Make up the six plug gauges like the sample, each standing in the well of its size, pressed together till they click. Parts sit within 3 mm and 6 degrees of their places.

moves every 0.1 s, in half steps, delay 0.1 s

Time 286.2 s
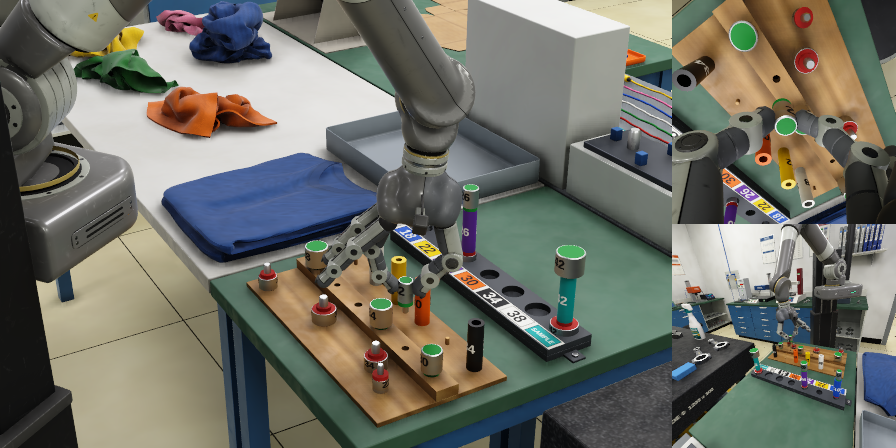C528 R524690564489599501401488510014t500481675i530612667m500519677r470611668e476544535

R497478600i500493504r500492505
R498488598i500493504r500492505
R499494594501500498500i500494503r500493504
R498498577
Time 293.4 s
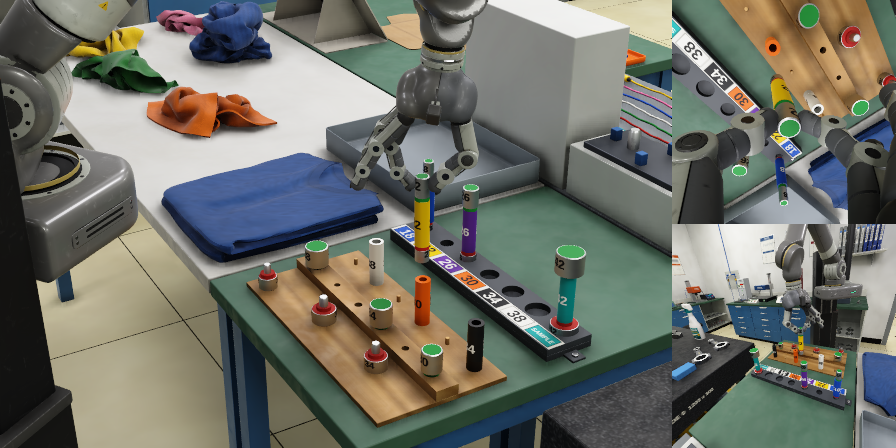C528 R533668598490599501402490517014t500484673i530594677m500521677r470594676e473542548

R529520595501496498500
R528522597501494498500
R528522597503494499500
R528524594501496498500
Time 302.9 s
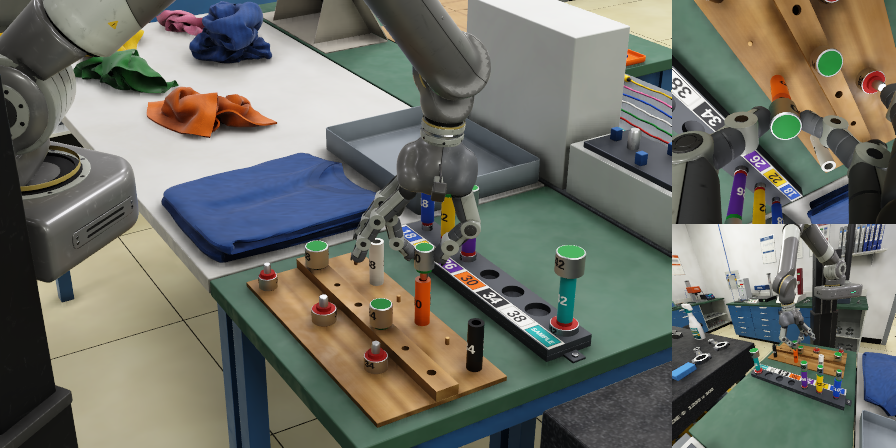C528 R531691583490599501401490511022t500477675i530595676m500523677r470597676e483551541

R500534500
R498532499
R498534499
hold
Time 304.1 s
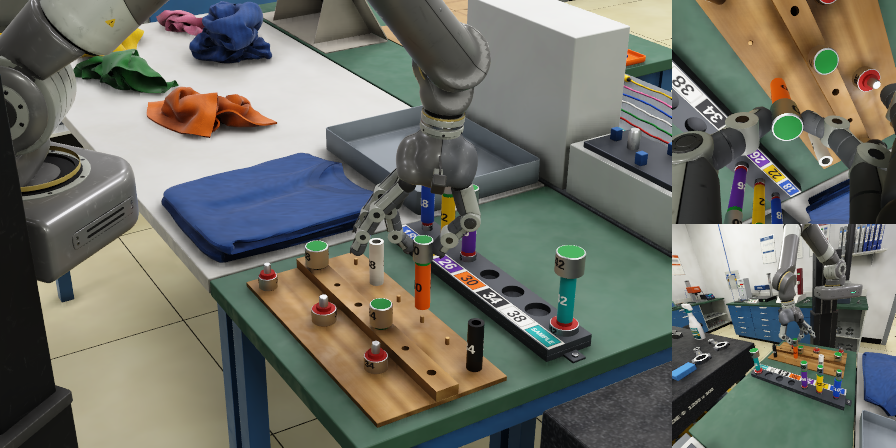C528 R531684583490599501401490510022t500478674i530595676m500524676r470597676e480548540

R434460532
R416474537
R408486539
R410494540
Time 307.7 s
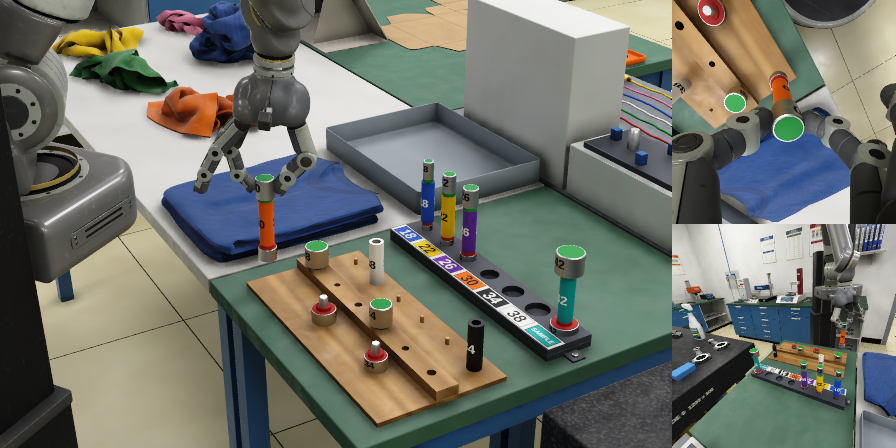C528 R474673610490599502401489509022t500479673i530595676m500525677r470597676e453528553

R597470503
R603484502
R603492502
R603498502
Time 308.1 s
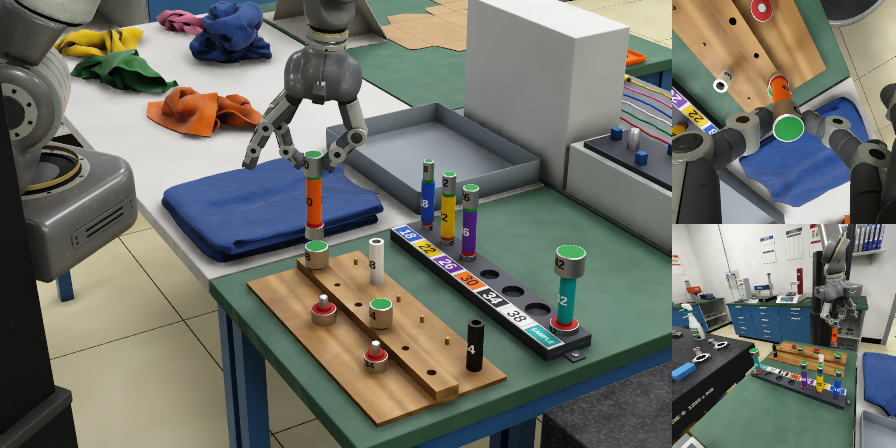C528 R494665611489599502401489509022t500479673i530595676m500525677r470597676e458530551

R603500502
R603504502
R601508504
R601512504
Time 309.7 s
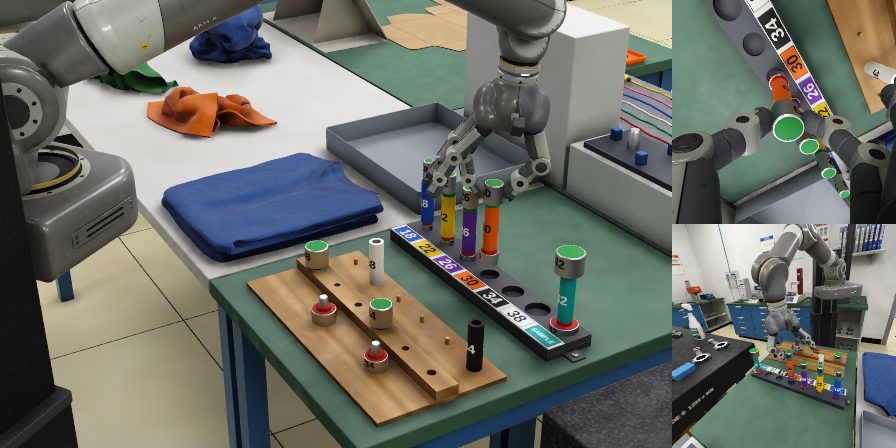C528 R560679612489599502401489510022t500479673i530595676m500525677r470597676e492572561

hold
hold
R500512500
R500526500499500497500
R500528500
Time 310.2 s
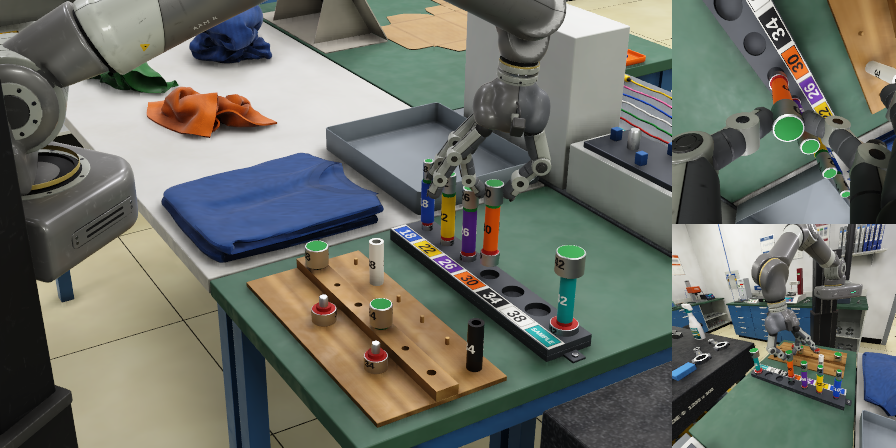C528 R560680613489599502401489510022t500479673i530595676m500525677r470597676e493573561

R500520500
R498520499
R498520499
R500510500
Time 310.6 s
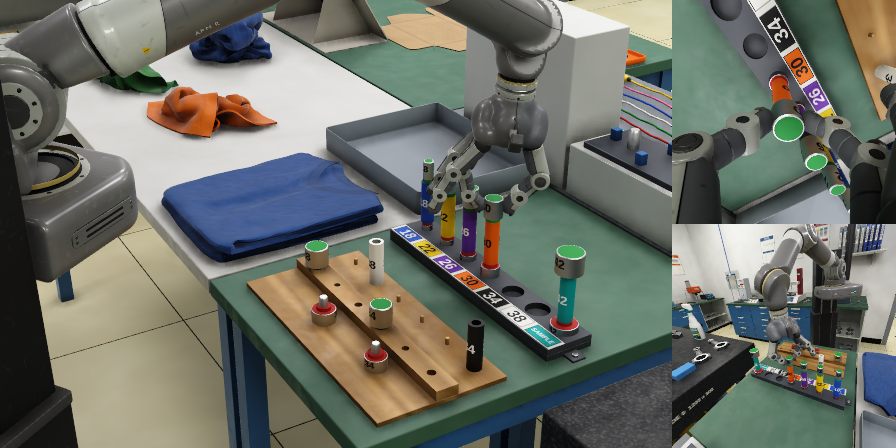C528 R561686612490600501401490510022t500479673i530595676m500525677r470597676e494575561

hold
R500502500
hold
R500504500t500528487m500455477
R500502500t500510497m500483495
R500498500t500499500m500500501
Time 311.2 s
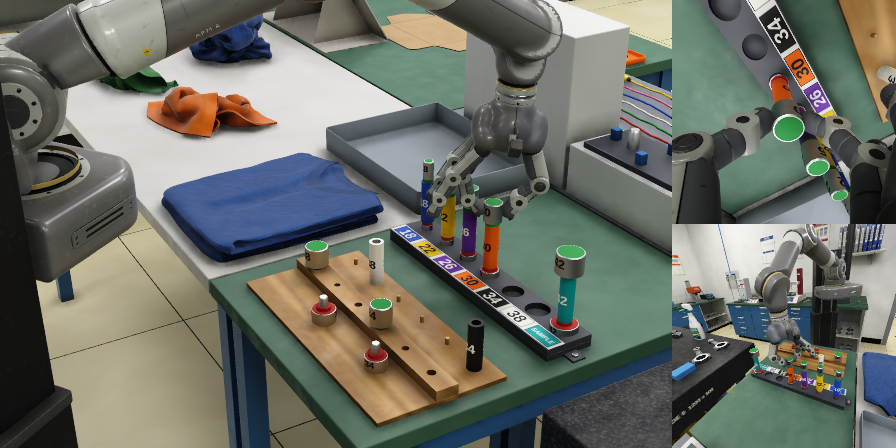C528 R561687612490600501401490510022t500479673i530595676m500525677r470597676e494576561

Rt500498500m500501500
Rt500497499m500502499
Rt500496499m500503499
Rt500491501i500514493m500505500r500513492
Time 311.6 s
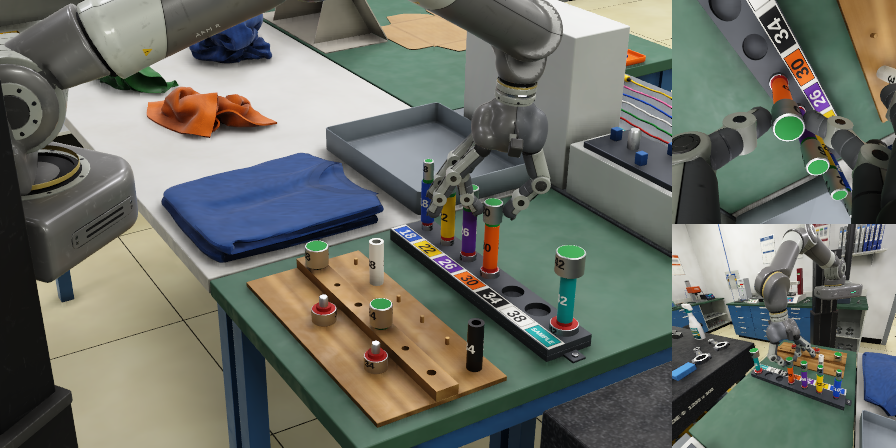C528 R561687612490599501401490510028t500476673i530595676m500528677r470597676e494576561

Rt500491502i500520489m500505501r500516490
R500496500t500491503i500522486m500505501r500516490
R500476500t500494502i500516489m500502501r500515489
R498456499t500496501i500511491m500501500r500512491
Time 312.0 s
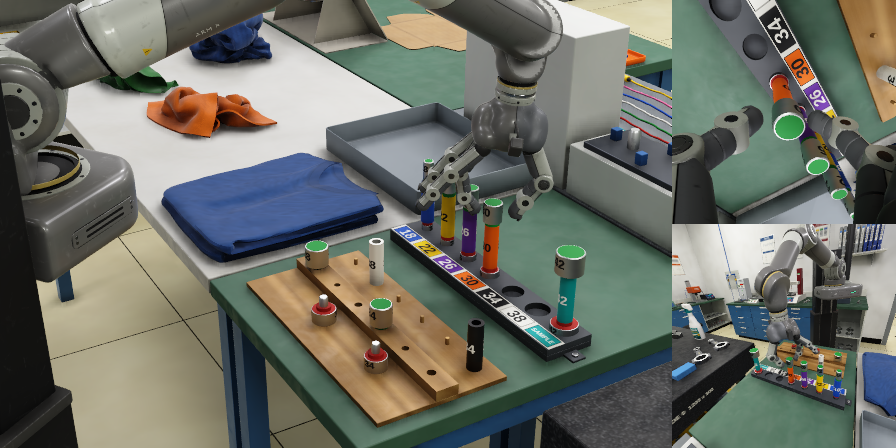C528 R561686612490599501401490510043t500467675i530615665m500533678r470613666e494576561

R498446499i500507494r500509493
R495452497r500505496
R480474484t500499500i500505496r500502498
R463500470
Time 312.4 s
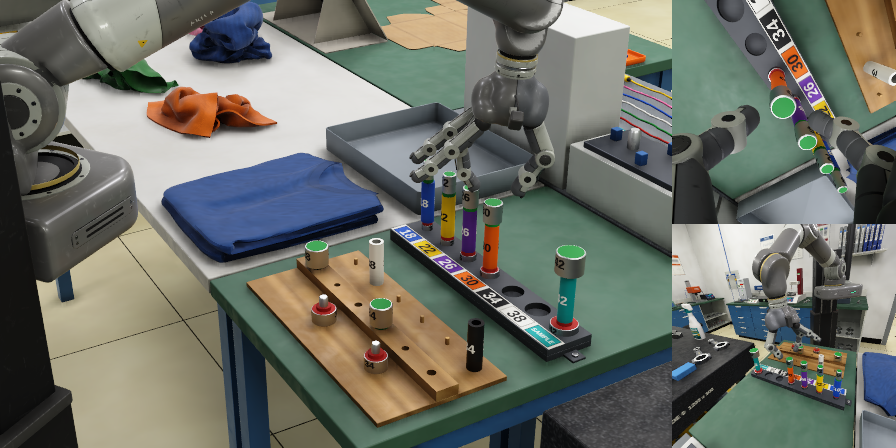C528 R560676612490600501401490510046t500465676i530620661m500534678r470624658e491570560

R447518454
R435530446501500503500i500501499
R430536443e485464451
R432538444
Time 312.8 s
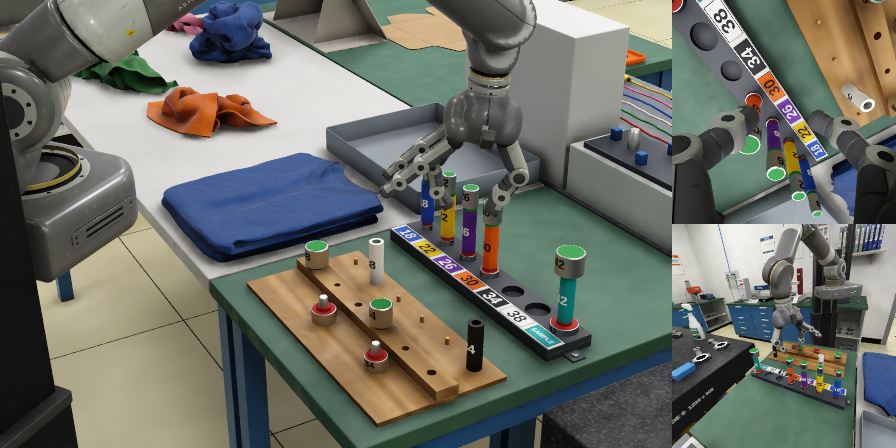C528 R547681601490599502401490510046t500464676i530625657m500534678r470624657e488560552

R433540442
R432542444499500502500
R432542444
R435542443
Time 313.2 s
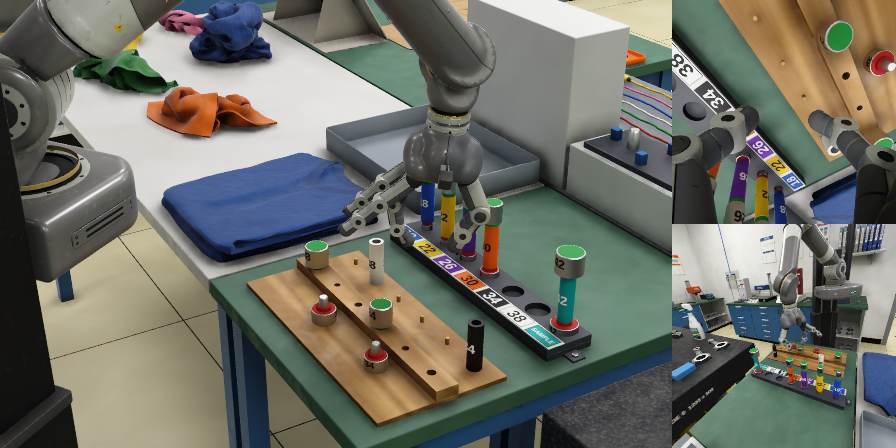C528 R532690589490599501401490510046t500464676i530625657m500534678r470624657e484554544

R436542444501500503500
R440540449
R452532460499500502500
R466522472
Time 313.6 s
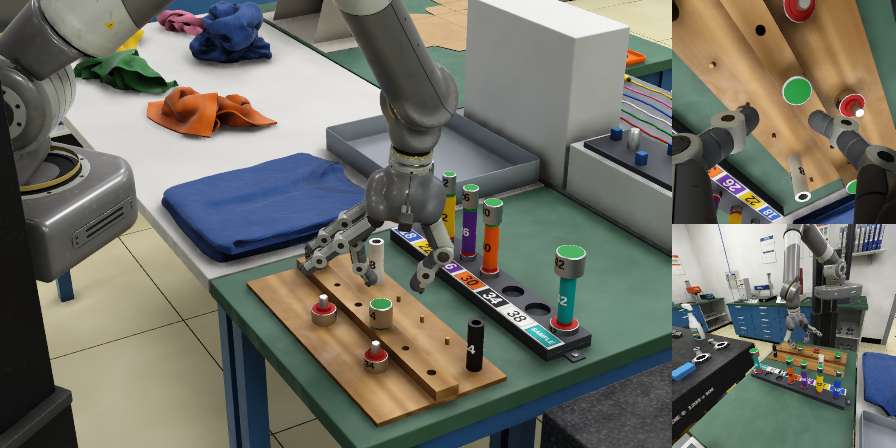C528 R519699577489599502401489510046t500464676i530625657m500534678r470624657e482551538

R481512485499500502500
hold
hold
hold
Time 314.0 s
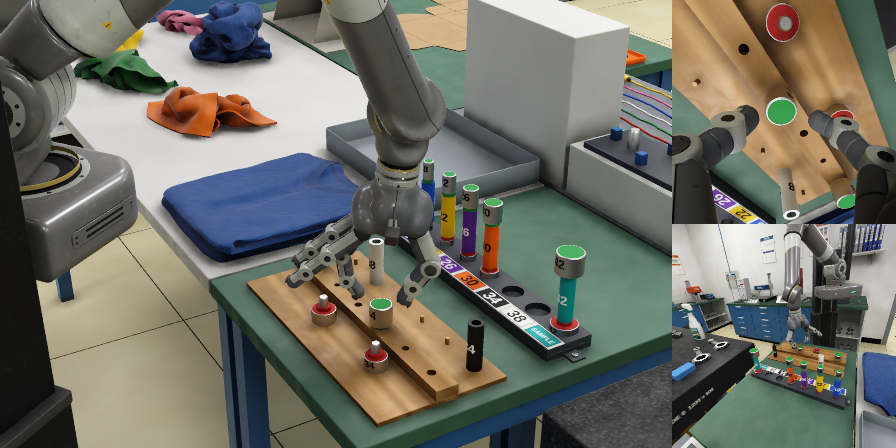C528 R515701574488599501401488510046t500464676i530625657m500534678r470624657e482551537

R499516502t500504500m500496500
R500530500t500505500
R502532501m500495500
R502524501t500505500m500496500
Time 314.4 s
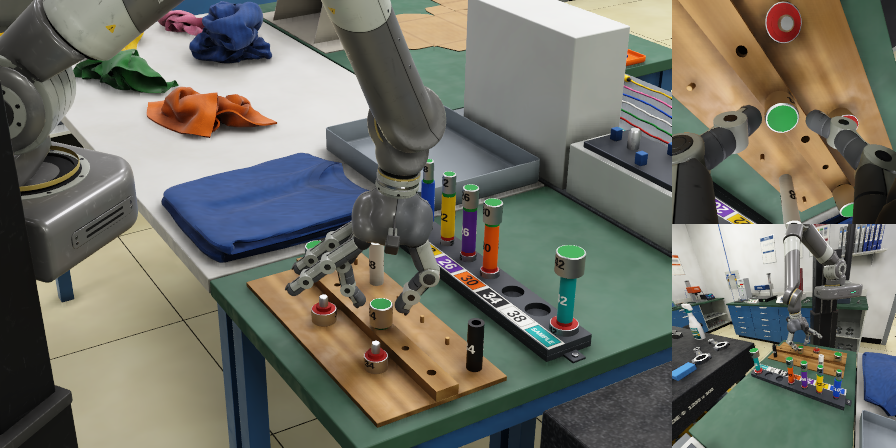C528 R515706574488599501401488510040t500467676i530625657m500531678r470624657e484553538

R498512499t500505500m500496500
R500502500500500500500m500496500
R500500500t500505500m500496500
Rt500501500m500500501
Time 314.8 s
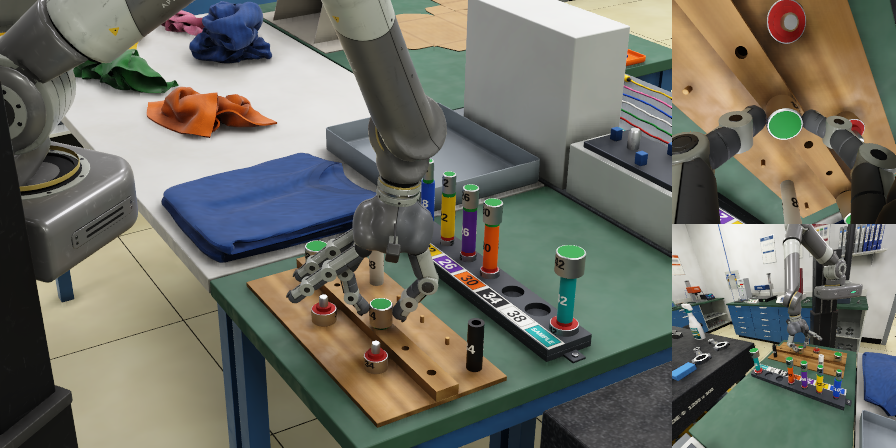C528 R515708574488599501401488510032t500471676i530625657m500527678r470624657e486555539

Rt500515495i500497503m500478492r500497503
Rt500529487i500494505m500456477r500493506
R500496500t500540479i500493506m500443463r500493506
R500474500i500492506m500445464r500492506
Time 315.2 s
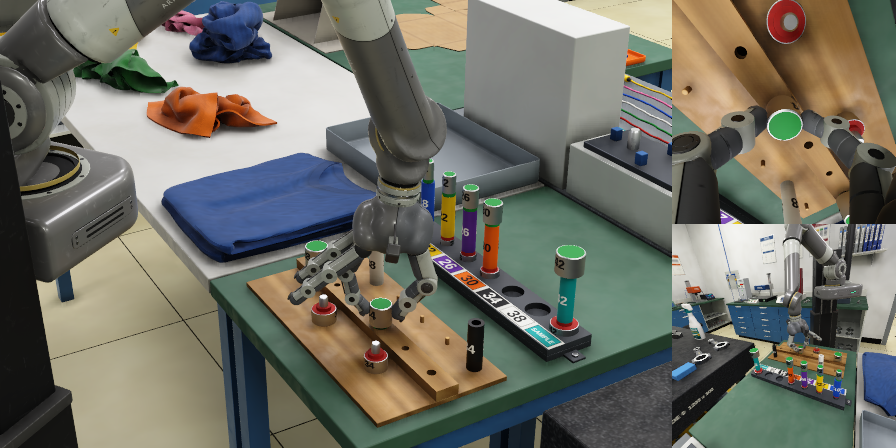C528 R515708574488599501401488510027t500474675i530621660m500524677r470620661e486555539

R501450498i500492506m500445464r500492506
R505426496500502500500i500492506r500492506
R513414492500504500500i500492505r500492505
R539422476500508500500i500492505r500492505
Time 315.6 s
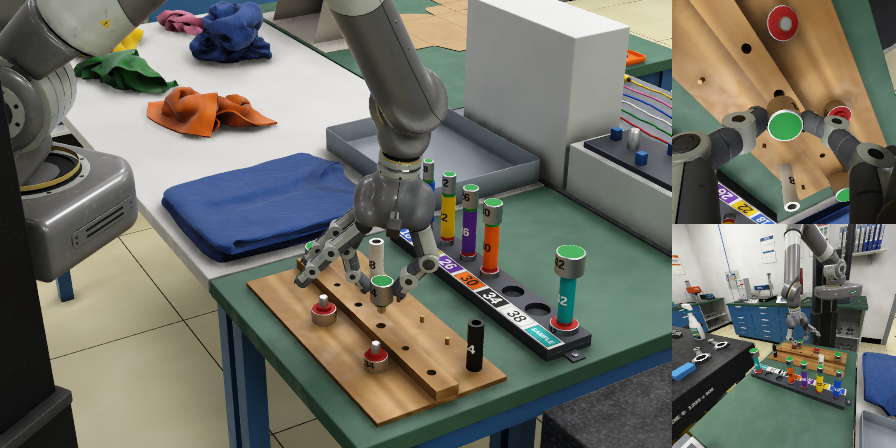C528 R516696574488599501401488511026t500474675i530612667m500524677r470611668e481549536

R563442461500508500500i500492505r500492505
R580464451500510500500i500492505r500492505
R583480446500510500500
R582488447499510497500
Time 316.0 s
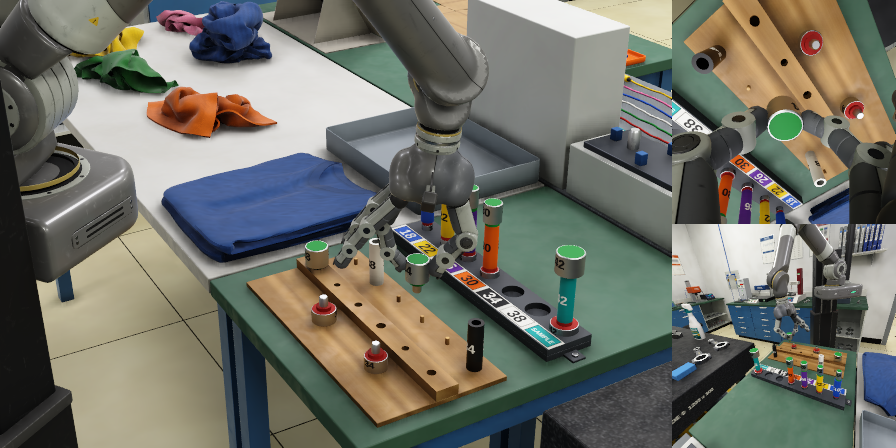C528 R530685565488599502402488517026t500475675i530602673m500524677r470602673e477545531

R578494449499508497500
R565498458499506497500
R545500470499506497500
R522500486
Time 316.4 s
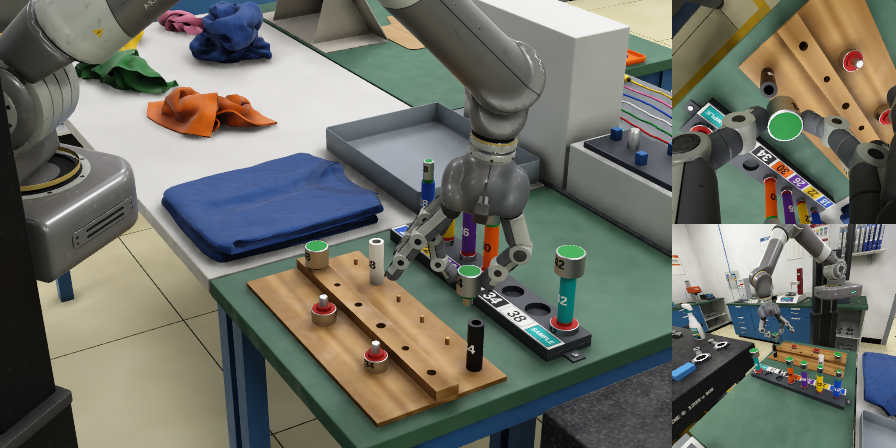C528 R546684555489599503403489523026t500475675i530600675m500524677r470600675e482551526

hold
R500498500
hold
R500500500
R500514500
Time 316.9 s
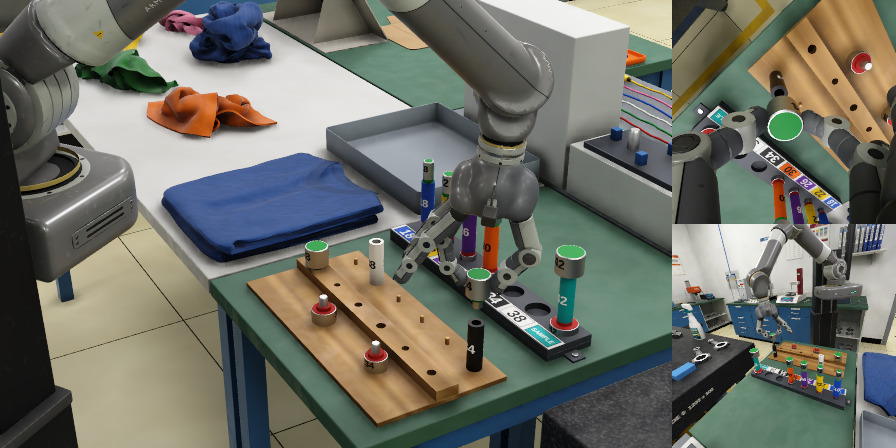C528 R548684553490599502403490524026t500475675i530600675m500524677r470600675e483553526

R500530500
R500532500
R500524500
R499524502500500500500
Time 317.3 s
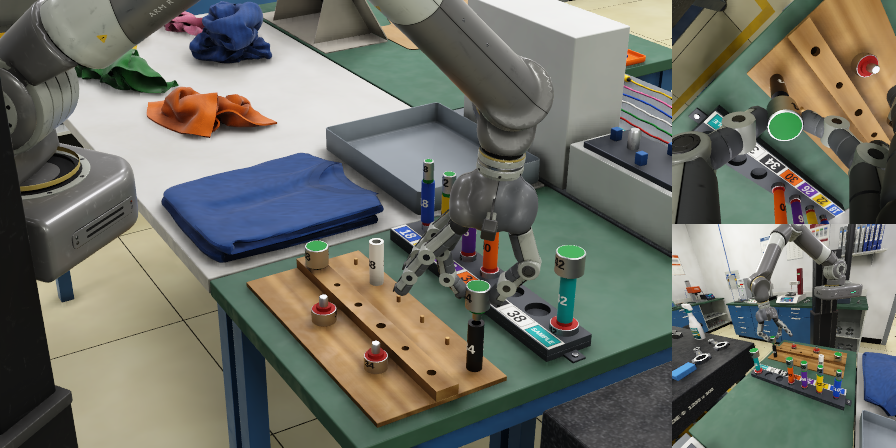C528 R548689553490599502403490524026t500475675i530600675m500524677r470600675e485556526

R499530502
R500534500
R498534499
R497534498
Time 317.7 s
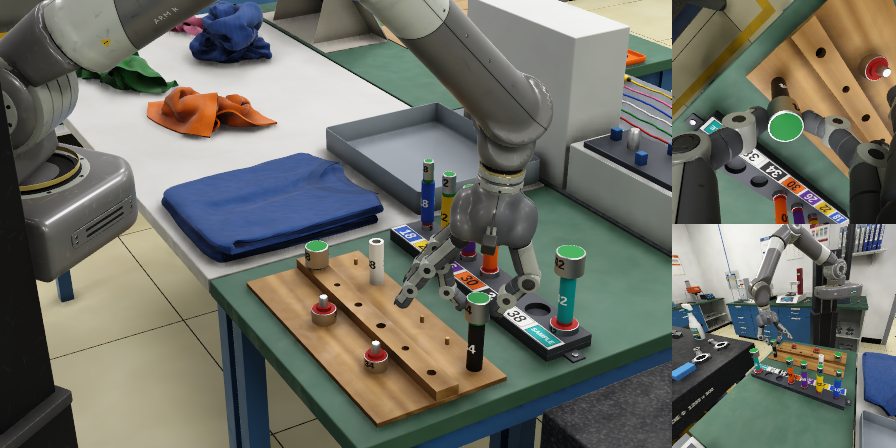C528 R548694554490600502403490524026t500475674i530600675m500525676r470600675e487559526

R497532501
hold
hold
R497506501
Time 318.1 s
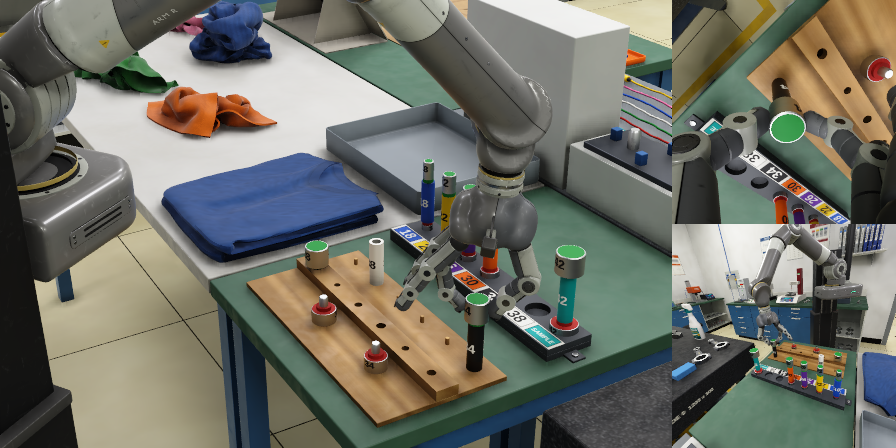C528 R548695553491600502403490524026t500477673i530600675m500526676r470600675e487559526

R497482501
R497454501
R490432500
R468438500500498500500
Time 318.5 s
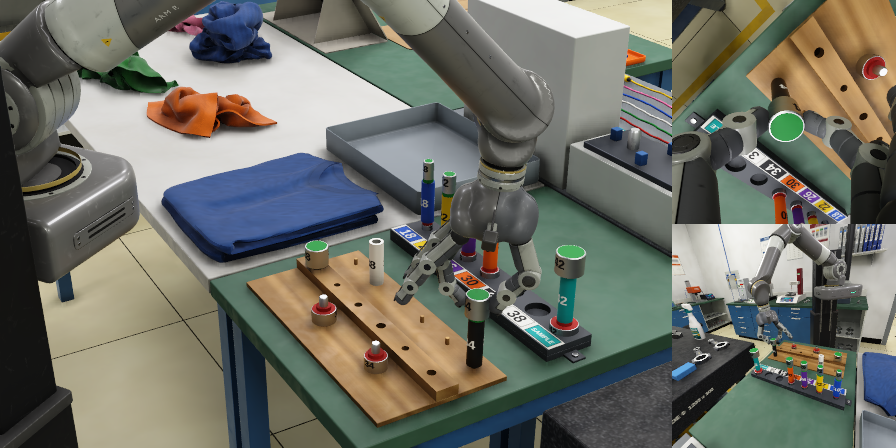C528 R548691553490599502403490524026t500476674i530600675m500525676r470600675e485556526

R444456500499494502500
R420470501500492500500
R405476500500494500500
R400480501501494503500
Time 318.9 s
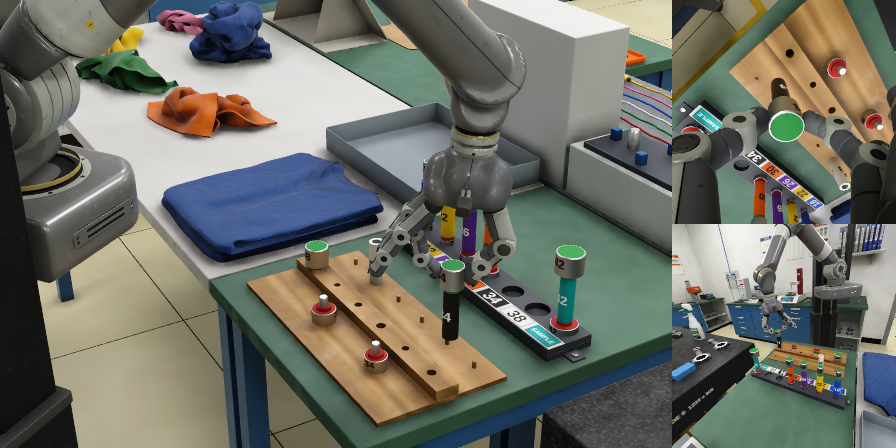C528 R537680554490600502403490520026t500476674i530600675m500525676r470600675e475545525

R407486502501494503500
R426492502499494502500
R447494500
R474496499502498501500
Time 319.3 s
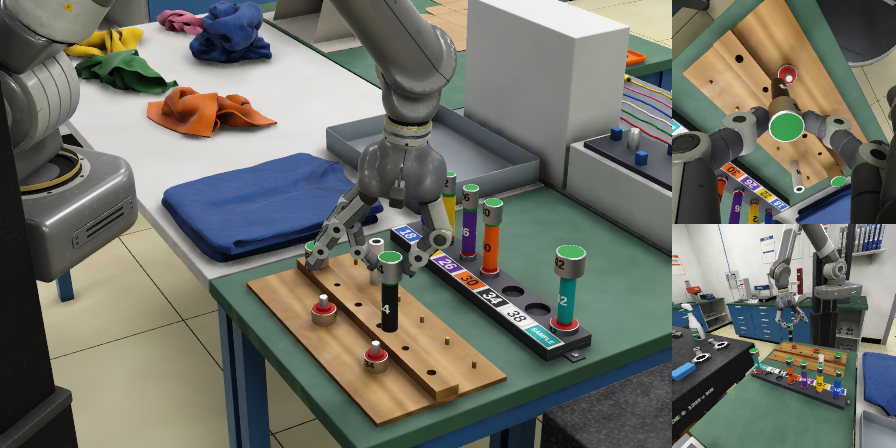C528 R517677554490600501402490516026t500476674i530600675m500525676r470600675e464535526

R493498500
hold
R502498501499500502500
R500498500
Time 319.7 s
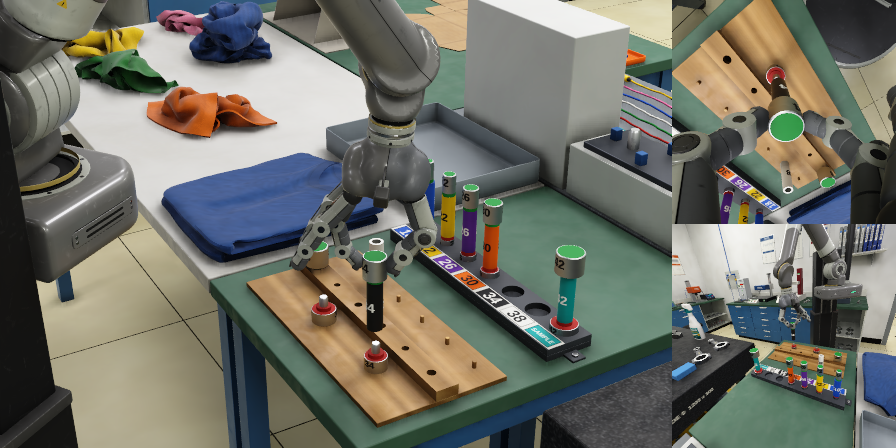C528 R513677554490599502402490515026t500476674i530600675m500525676r470600675e462533525

hold
R500502500
R500516500
R500530500501500498500
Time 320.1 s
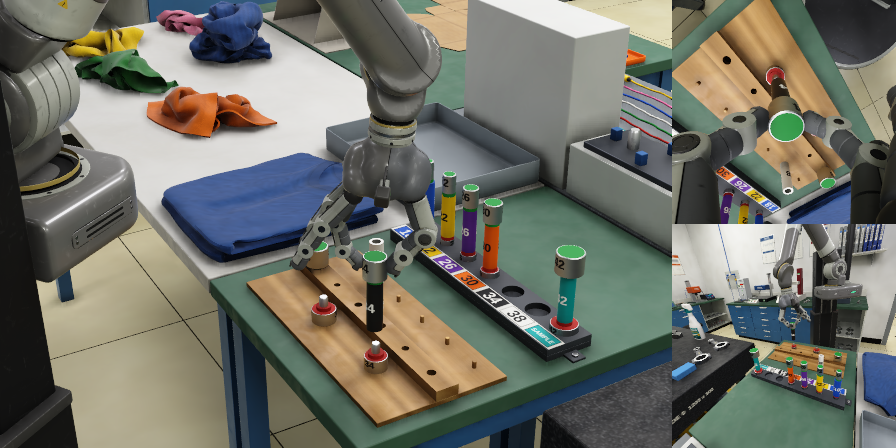C528 R513677554490599501402490515026t500476674i530600675m500525676r470600675e463533526

R501532498
R501524498
R500526500
R499530502
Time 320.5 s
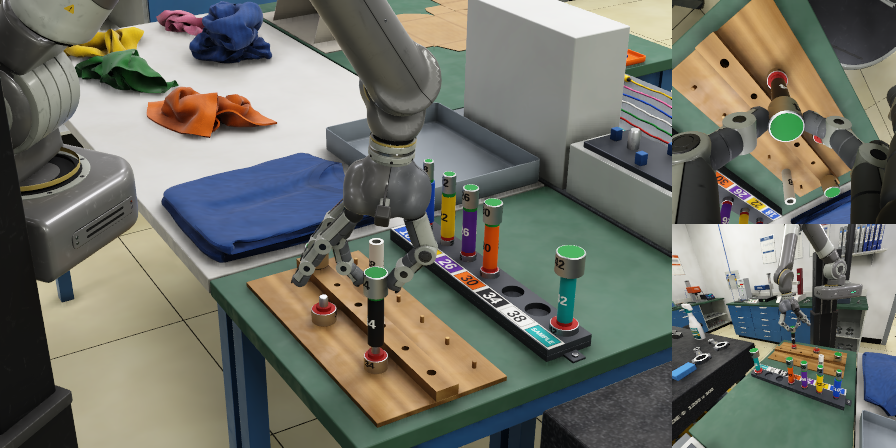C528 R513684554490599502402490515026t500476674i530600675m500525676r470600675e467537525

R500532500
R498532499
R498532499
hold
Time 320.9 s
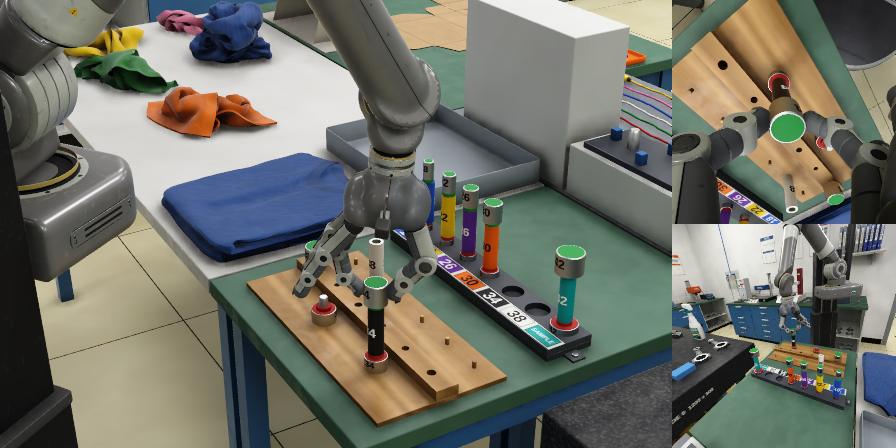C528 R514688554491600502402491515026t500477673i530600675m500526676r470600675e470539526

R496530499
hold
R496526499
R496504499
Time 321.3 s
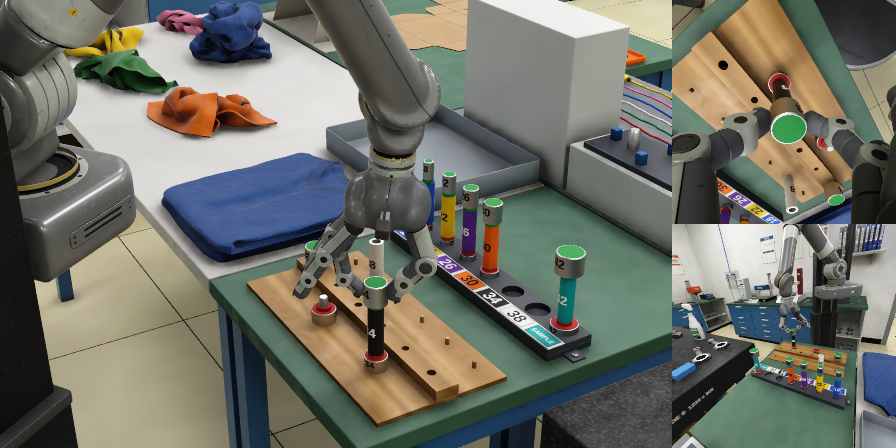C528 R514688554491600502402491515026t500478673i530600675m500527676r470600675e470539526

R496476499
R497440501
R504412505
R522422520
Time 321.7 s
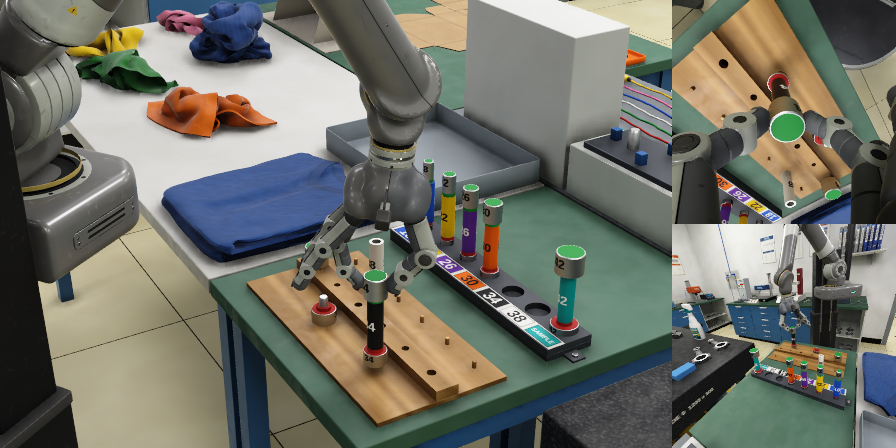C528 R514682554490600502402490515026t500476674i530600675m500526676r470600675e465536525

R549446538
R568472556502502501500
R577490565
R577500568
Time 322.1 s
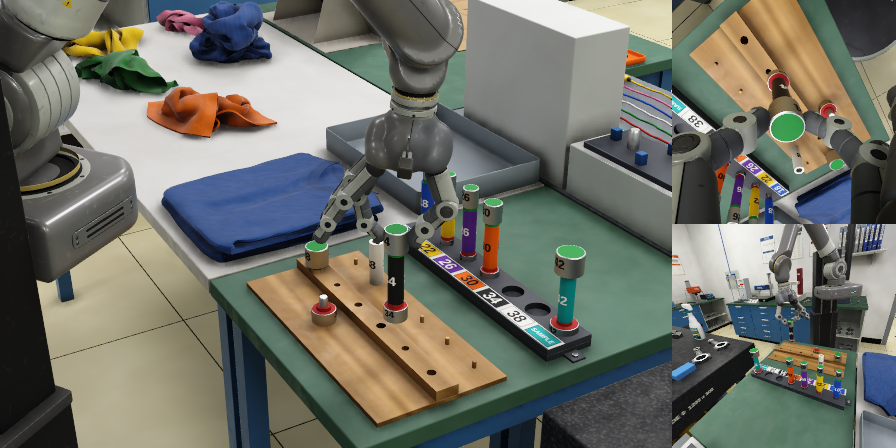C528 R523670561490600502402490516026t500476674i530600675m500526676r470600675e464534528

R580506567
R580510567498502499500
R580514567
R578514566501502498500
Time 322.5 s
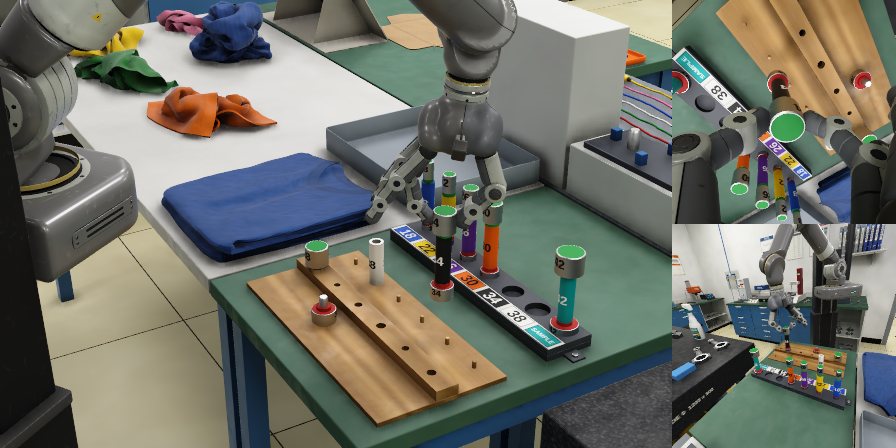C528 R540672576489599502402489517026t500476674i530600675m500526676r470600675e477545536

R578516566
R578518566
R574518563
R560514551
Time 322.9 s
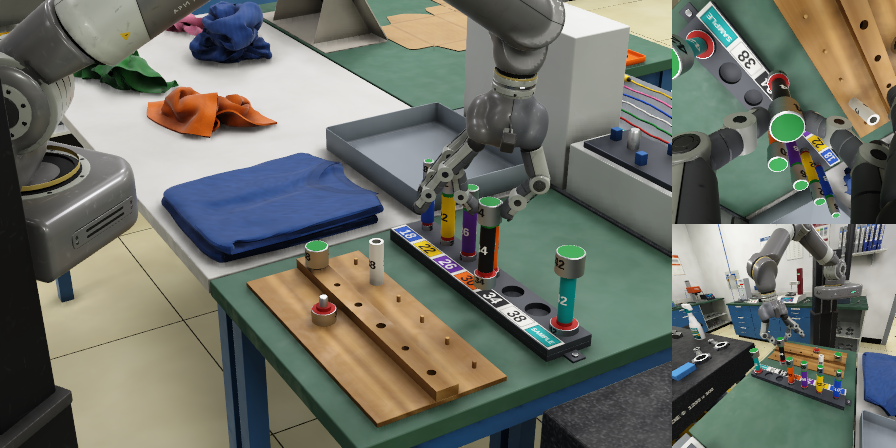C528 R558676591489599502402489517026t500476674i530600675m500526676r470600675e489561546

R542508534499502497500
R520502516
R507498505
hold
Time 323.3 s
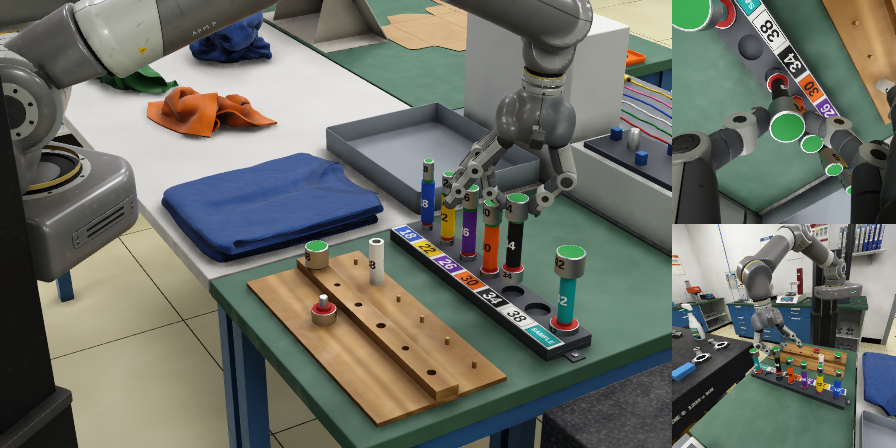C528 R567679599489599502402489518026t500476674i530600675m500526676r470600675e494573554

hold
R498496499501500498500
hold
hold
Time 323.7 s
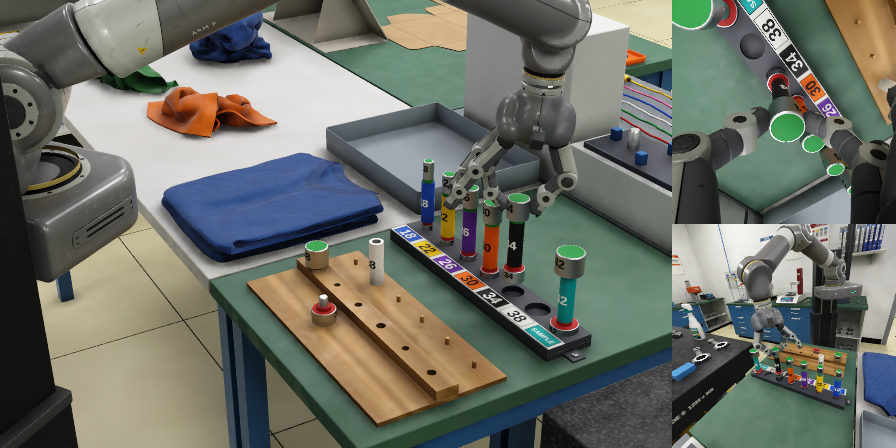C528 R568679599490600502402490518026t500476674i530600675m500526676r470600675e494572554

R500496500
hold
R500504500
R500518500
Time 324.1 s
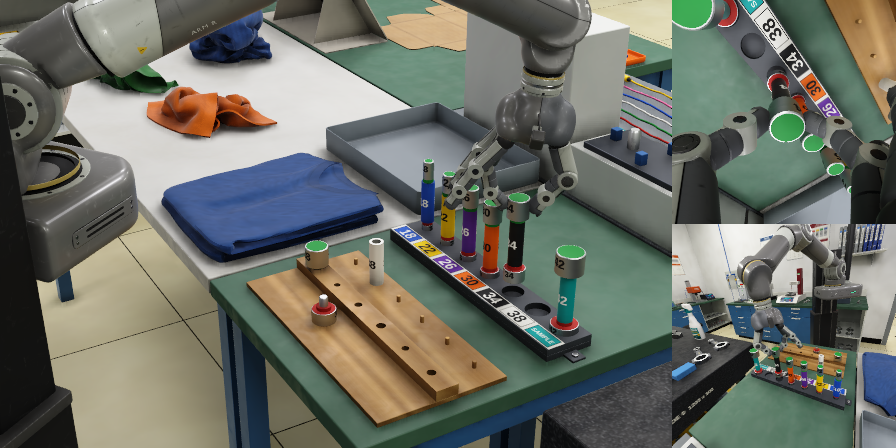C528 R568679599491600502402490518026t500476674i530600675m500526676r470600675e494572554

R500526500
R500524500
R500520500
R500520500
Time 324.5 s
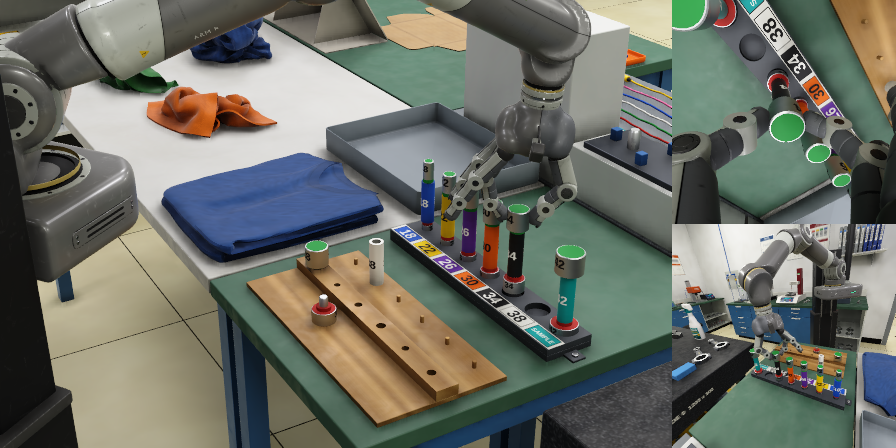C528 R568684599490600502402490518026t500476674i530600675m500526676r470600675e495575554

R500514500
hold
R498502499
hold
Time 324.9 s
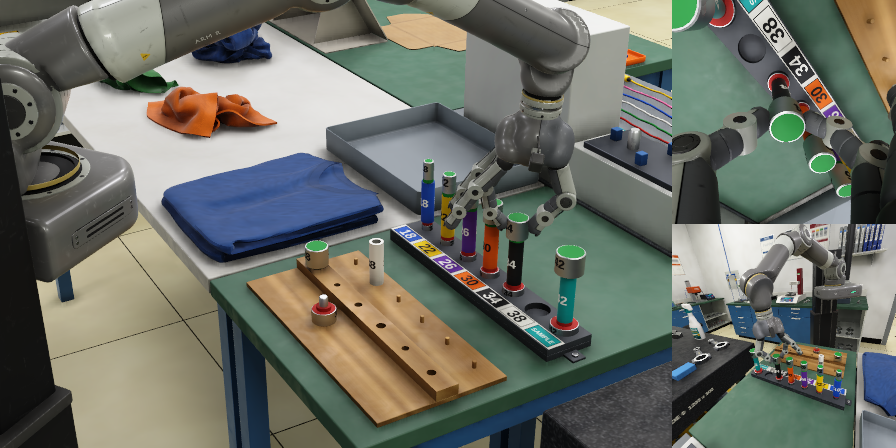C528 R568687599491600502402490518026t500476674i530600675m500526676r470600675e496577554

hold
Rt500520492m500468487
R498498499t500501500m500499500
Rt500498500m500501500
Rt500497500m500502500
Rt500497500m500502500
Rt500493500i500507496m500504500r500507496
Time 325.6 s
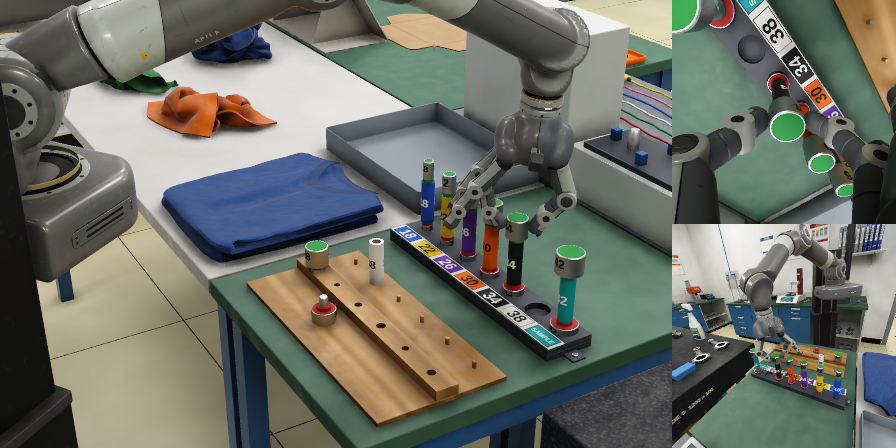C528 R568687599491600502402490518032t500473674i530600675m500529677r470600675e496577554

Rt500491501i500514491m500505500r500514491
Ri500515491m500504501r500515490
R499494502t500494502i500514490m500504501r500514490
R500472500t500496501i500512490r500513490
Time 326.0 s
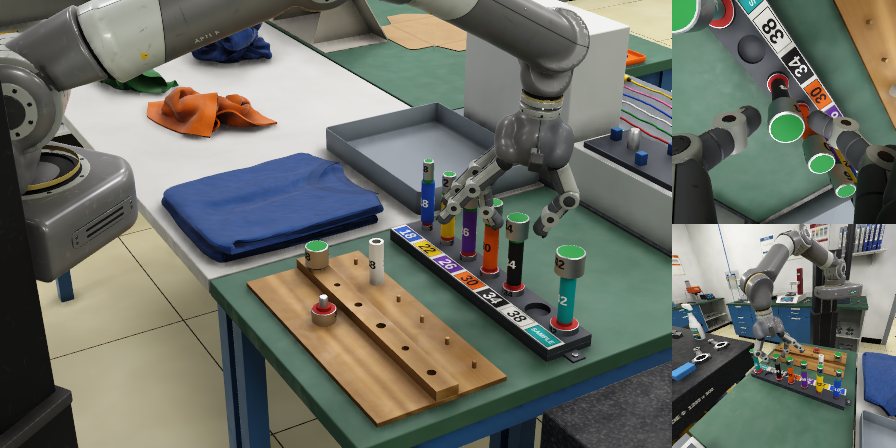C528 R568687599491600502402490518045t500465675i530613666m500534678r470613666e496577554

R500448500i500509492
R497430501t500498500r500506495
R488428504i500503497m500501500
R462450510499498502500i500502499e477454487
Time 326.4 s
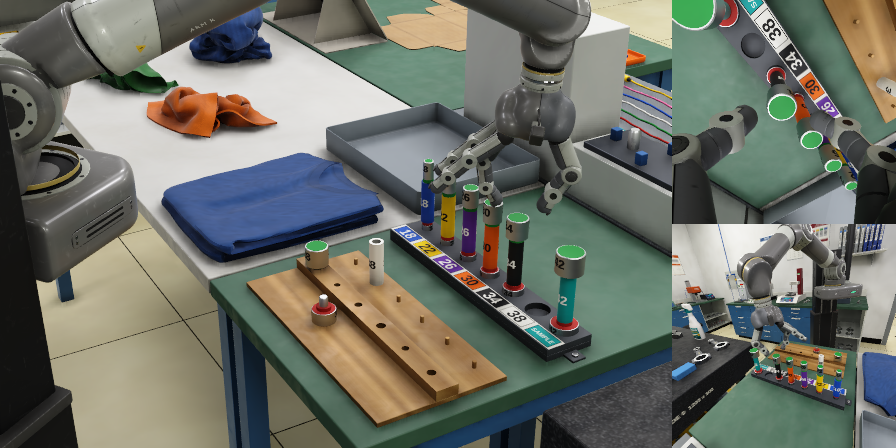C528 R567675599491600502402491518049t500462676i530623658m500535678r470623658e493571554

R432478519r500501499e472448484
R412504522501496503500e468444490
R403520525e469450496
R400530526499498502500
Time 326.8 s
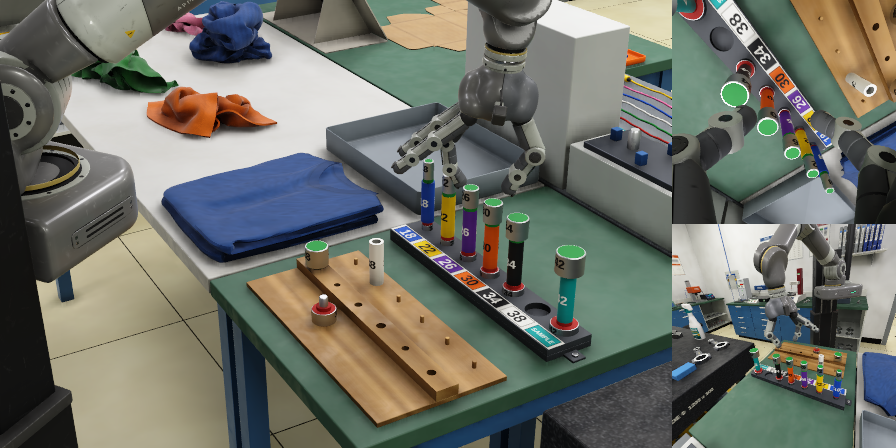C528 R552672603490599502402490516051t500462676i530625657m500536678r470624657e487559551

R401534524499496502500
R401536524
R404540524501498503500
R405542525501496503500
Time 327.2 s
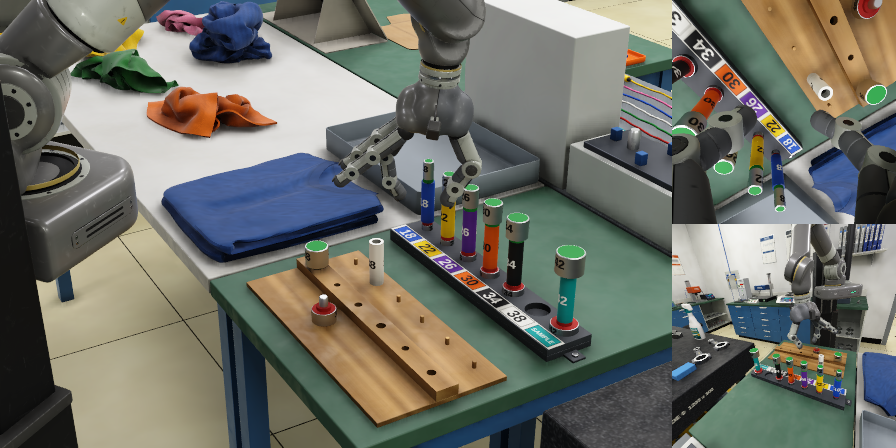C528 R530679609490599501402490514051t500462676i530625657m500536678r470625657e481551552

R404544524
R404544524
R407546523502496501500
R411548524
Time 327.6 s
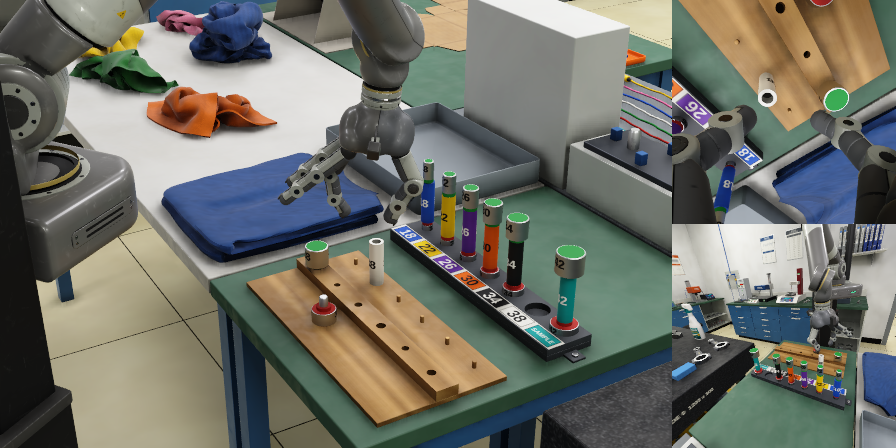C528 R508689614489599501401489512051t500462676i530625657m500536678r470625657e478549557

R416550520499496502500
R434544515
R456534511
R479518505
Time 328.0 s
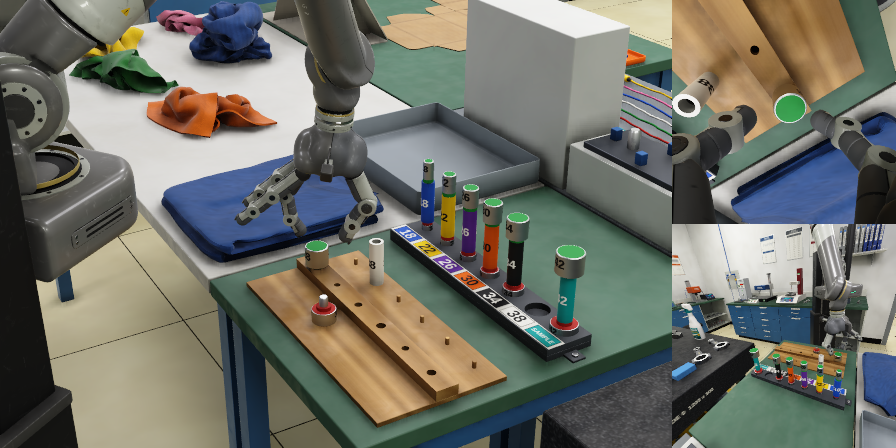C528 R492700618488599501401488510051t500462676i530625657m500536678r470625657e477550565

R494506501
hold
hold
R500514500502500501500t500505500m500495500
R500530500
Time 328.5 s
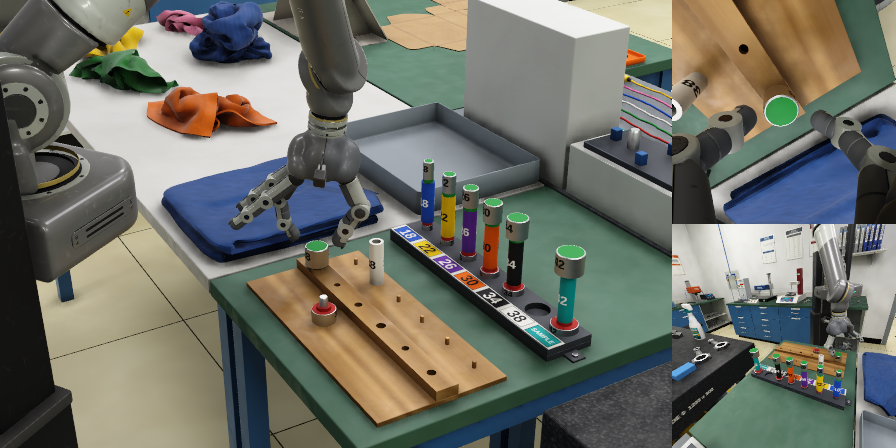C528 R490701619488599501401488510051t500462676i530625657m500536678r470625657e477551567

R500532500m500495500
R500524500t500505500m500495500
R500512500t500505500m500495500
R500504500m500495500
